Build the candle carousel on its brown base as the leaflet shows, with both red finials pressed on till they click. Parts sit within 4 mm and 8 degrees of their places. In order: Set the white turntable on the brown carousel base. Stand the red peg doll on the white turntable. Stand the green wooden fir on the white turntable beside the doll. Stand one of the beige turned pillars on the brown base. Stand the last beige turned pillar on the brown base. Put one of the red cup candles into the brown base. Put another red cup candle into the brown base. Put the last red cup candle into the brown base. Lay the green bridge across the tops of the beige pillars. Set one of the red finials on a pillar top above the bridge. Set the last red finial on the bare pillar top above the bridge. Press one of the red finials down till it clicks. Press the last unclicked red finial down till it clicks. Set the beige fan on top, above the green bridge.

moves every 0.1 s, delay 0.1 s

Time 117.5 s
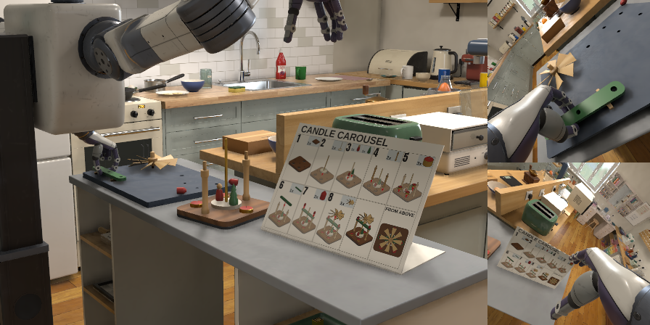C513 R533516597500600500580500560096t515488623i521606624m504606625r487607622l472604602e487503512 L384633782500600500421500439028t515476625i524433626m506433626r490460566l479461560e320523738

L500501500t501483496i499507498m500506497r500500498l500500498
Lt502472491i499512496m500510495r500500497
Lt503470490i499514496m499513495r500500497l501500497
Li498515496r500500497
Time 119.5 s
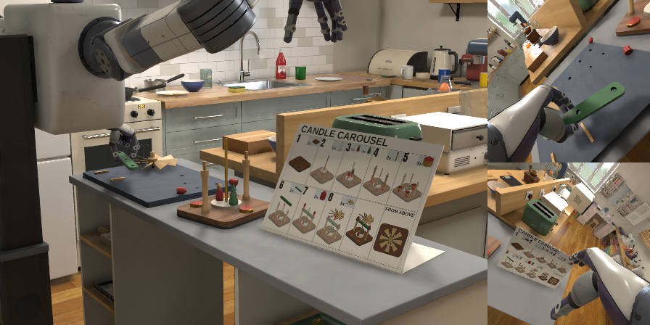C513 R533516597500600500580500560096t515488623i521606624m504606625r487607622l472604602e487503512 L407617763500600500406500465024t515473624i523434626m506434625r490458556l478458551e320520737

L542481466500515500500
L543481465500516500500
L543481465500516500500
L542481465500516500500
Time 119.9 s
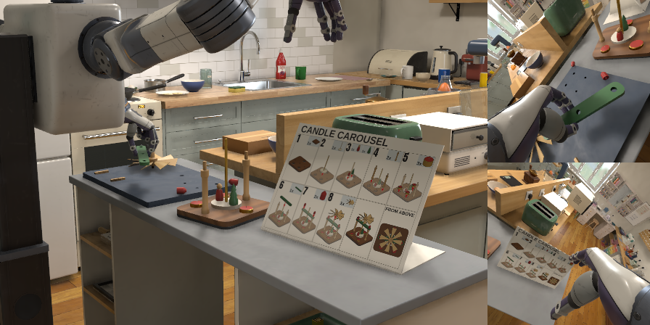C513 R533516597500600500580500560096t515488623i521606624m504606625r487607622l472604602e487503512 L423609750500600501401500486024t515473624i523434626m506434625r490458556l478458551e325526741

L542482466499515500500
L542481466499515500500e531517515
L542481466500515500500e535516515
L542480466500516500500e539516514
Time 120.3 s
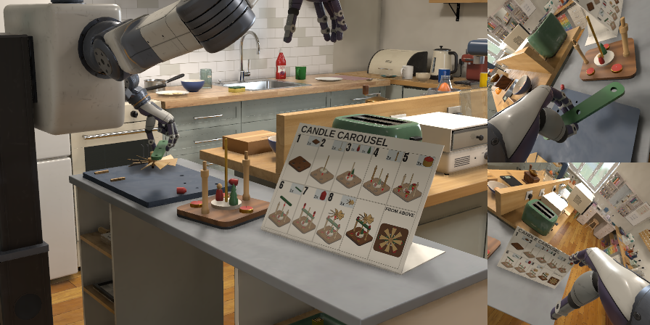C513 R532516597500600500580500560096t515488623i521606624m504606625r487607622l472604602e487503512 L440601736499600501400499507024t515473624i523434626m506434625r490458556l478458551e337533747

L543481465500516500500e543517513
L542482466500516500500e547513512
L542481466500515499500
L542481466500515500500
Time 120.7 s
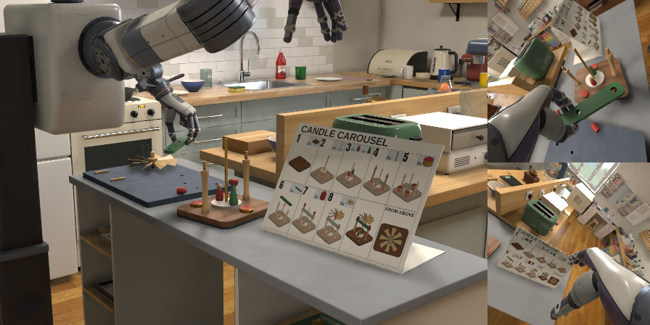C513 R533516597500600500580500560096t515488623i521606624m504606625r487607622l472604602e487503512 L457594723500600501404499528024t515473624i523434626m506434625r490458556l478458551e355538752

L542481465499515500500
L542481465500516500500
L542481466500516500500
L542481466500516500500
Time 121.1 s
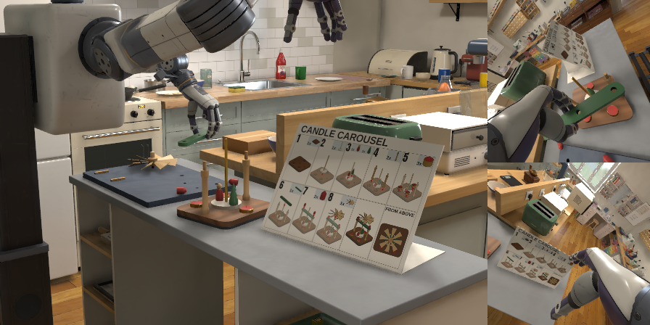C513 R533516597500600500580500560096t515488623i521606624m504606625r487607622l472604602e487503512 L474587709499600501413499549024t515473624i523434626m506434625r490458556l478458551e378541752

L542481466500515499500e558496491
L537486469500513499500
L528495476500510500500
L517504486500506500500
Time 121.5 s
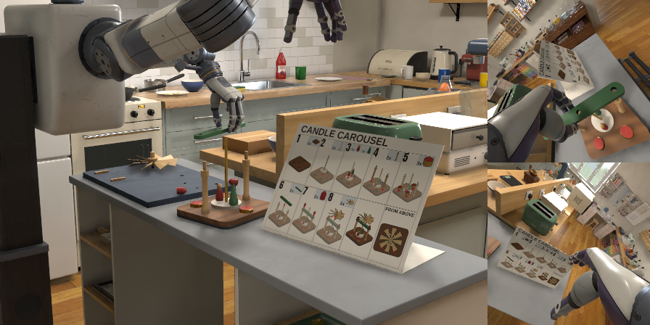C513 R533516597500600500580500560096t515488623i521606624m504606625r487607622l472604602e487503512 L488581697499600501423499564024t515473624i523434626m506434625r490458556l478458551e398541748

L507508495
L501508499
hold
hold
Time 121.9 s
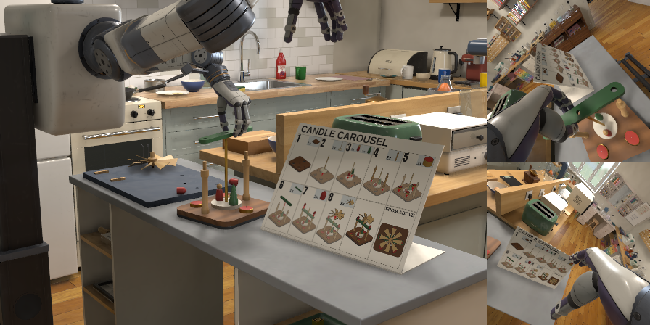C513 R533516597500600500580500560096t515488623i521606624m504606625r487607622l472604602e487503512 L490584695500600501424499565024t515473624i523434626m506434625r490458556l478458551e400542747

hold
L500503501498501502500
L500505501496502503500
L500507501
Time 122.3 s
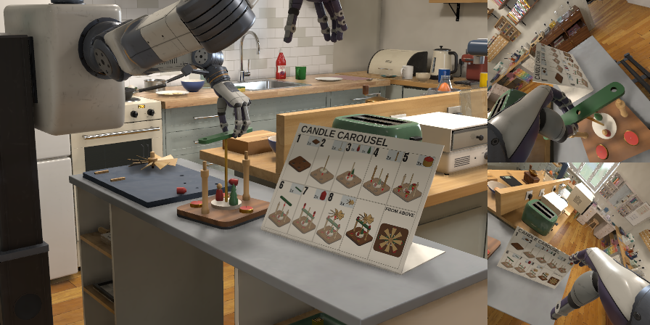C513 R533516597500600500580500560096t515488623i521606624m504606625r487607622l472604602e487503512 L490585695498600499425499566024t515473624i523434626m506434625r490458556l478458551e400543747

L500509501499501501500
L500511500
L500513500
L500514499
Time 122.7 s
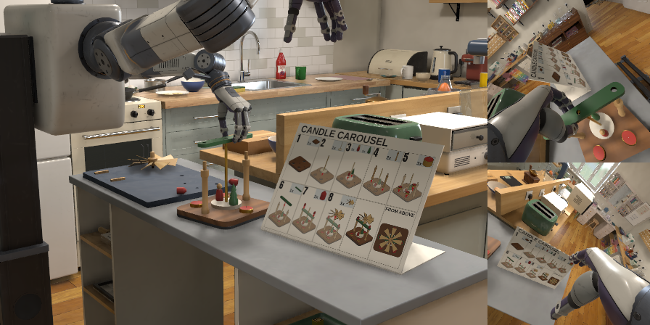C513 R533516597500600500580500560096t515488623i521606624m504606625r487607622l472604602e487503512 L490589696497600498426499567024t515473624i523434626m506434625r490458556l478458551e400545746

L500515500
L500515500
L500514500
L500511500
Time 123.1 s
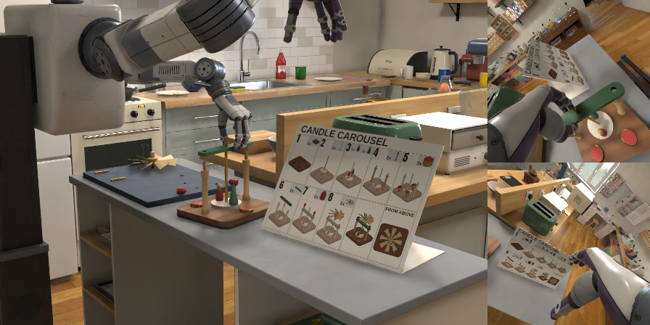C513 R533516597500600500580500560096t515488623i521606624m504606625r487607622l472604602e487503512 L490595695497600498426499567024t515473624i523434626m506434625r490458556l478458551e400548746

L500507500
hold
hold
hold
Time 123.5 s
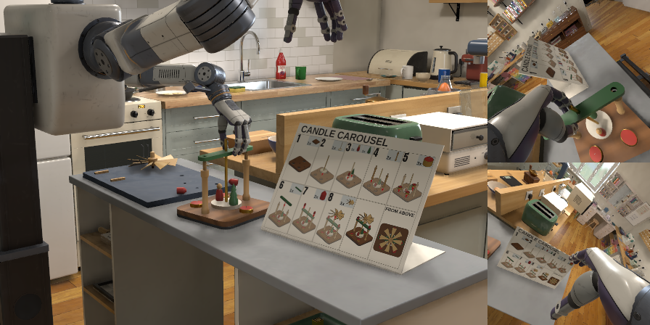C513 R533516597500600500580500560096t515488623i521606624m504606625r487607622l472604602e487503512 L490597695497600498426499567024t515473624i523434626m506434625r490458556l478458551e400549745

L500502500
L500505500
L499508500
L499509500
L500510501i498516495r500499500
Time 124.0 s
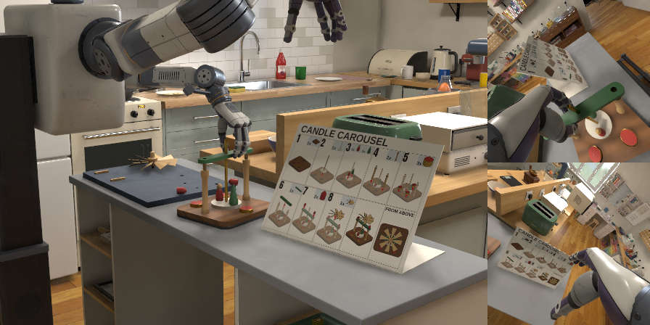C513 R533516597500600500580500560096t515488623i521606624m504606625r487607622l472604602e487503512 L490599695497600498426499567024t515473624i523434626m506434625r490458556l478458551e400550745

L500509500
L500508500e499501500
L500508500e499500500
L500506500
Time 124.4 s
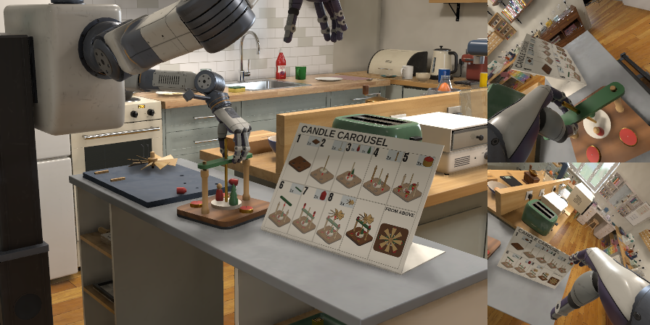C513 R533516597500600500580500560096t515488623i521606624m504606625r487607622l472604602e487503512 L490603696497600498426499567024t515473624i523434625m506434625r490457556l478458551e399551745

L500504500
hold
L500501500
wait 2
Lt501485496i499508498m500506498
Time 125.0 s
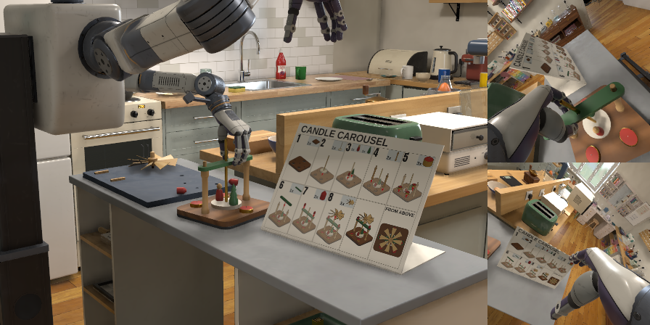C513 R533516597500600500580500560096t515488623i521606624m504606625r487607622l472604602e487503512 L490604695497600498426499567024t515473624i523434625m506434625r490457556l478458551e399551745

Lt500499500i500501500m500501500
Lt500502500i500498500m500498500
Lt500504500i500496500m500496500
Lt500508500i500491500m500490500r500501502l500501501
Li500492500r500500504l500500503
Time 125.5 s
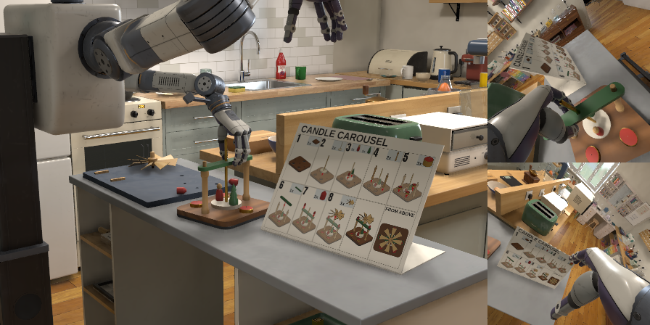C513 R533516597500600500580500560096t515488623i521606624m504606625r487607622l472604602e487503512 L490604695497600498426499567031t515477625i523431626m506431625r490457556l478458551e399551745

Lt500504500i500495500m500496500r500501504l500501503
Ll501502506
Lr500503504
Lt500499500i500501500r500502504l500500503
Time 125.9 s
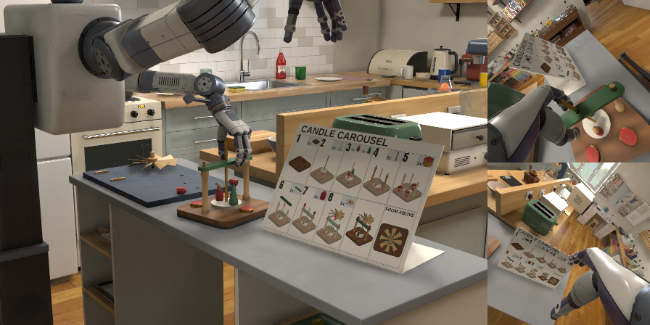C513 R533516597500600500580500560096t515488623i521606624m504606625r487607622l472604602e487503512 L490604695497600498426499567043t515482625i523424626m506425625r490458561l479460556e399551745

Lm501500500r500501504l500500502
Lr500500502
Lr500500502
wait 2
L500498500
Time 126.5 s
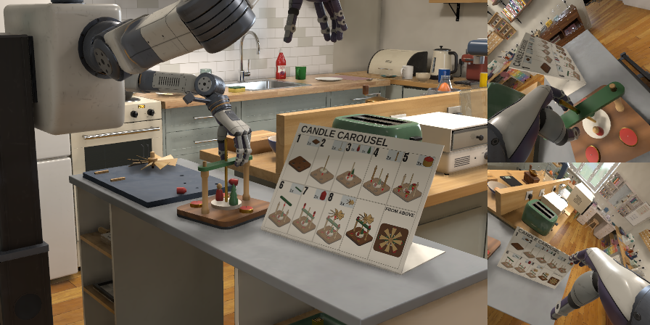C513 R533516597500600500580500560096t515488623i521606624m504606625r487607622l472604602e487503512 L490604695497600498426499567042t515482625i523425626m507425625r490460566l478461559e400551745

L500495500
L500488500
L500483501
L500480505
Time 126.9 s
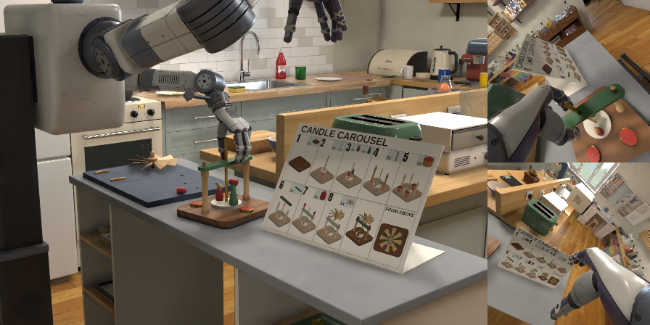C513 R533516597500600500580500560096t515488623i521606624m504606625r487607622l472604602e487503512 L490600695497600498426499567042t515482625i523425626m507425625r490460566l479461559e400550745

L500480510
L500484517
L500488521
L500494516
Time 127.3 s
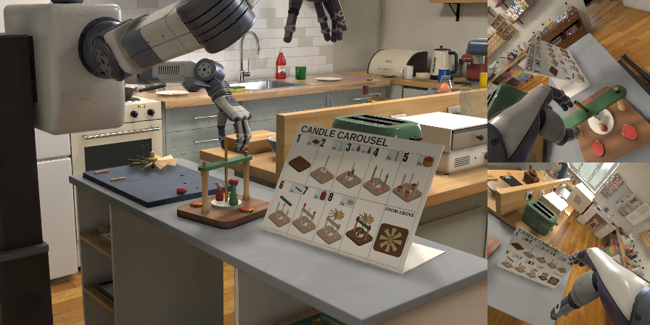C513 R533516597500600500580500560096t515488623i521606624m504606625r487607622l472604602e487503512 L490594701497600498426499567042t515482625i523425626m507425625r490460566l479461559e398547747

hold
L500500501
hold
hold
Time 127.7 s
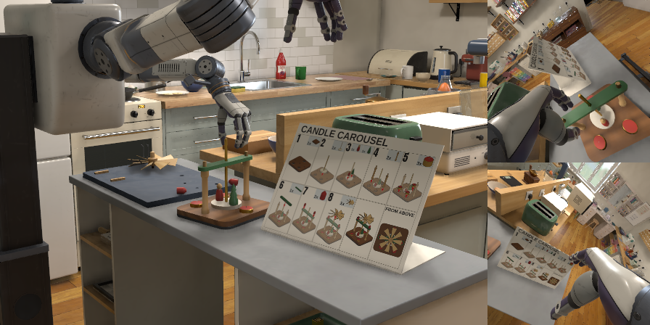C513 R533516597500600500580500560096t515488623i521606624m504606625r487607622l472604602e487503512 L490593703497600498426499567042t515482625i523425626m507425625r490460566l479461559e398546747

Lt500501500i500498500m500501500
Lt500507501i499491501m499510495
Lt500518501i496480501m498523480
Lt500526499i494478499m499529461
L500500499t500523497i494482497m501520457
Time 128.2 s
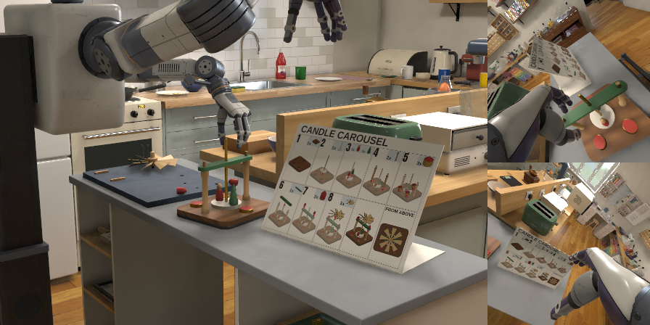C513 R533516597500600500580500560096t515488623i521606624m504606625r487607622l472604602e487503512 L490593703497600498426499567052t515493626i521410627m505443612r490460566l479461559e398546747

Li496488497m501507472
hold
Lm500500496
hold
